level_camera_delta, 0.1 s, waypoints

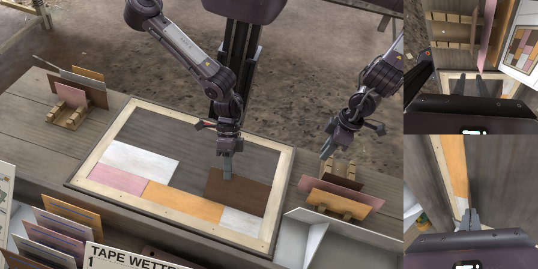R 158 896 684, 8 84 -54, 28 50 82, 2. L 442 833 739, -19 98 -2, -33 -9 -94, 24. Base. Camera 979, 7 73 68, 100 -9 0

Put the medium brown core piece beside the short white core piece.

R500500501501500500522 L500500500 B500500500
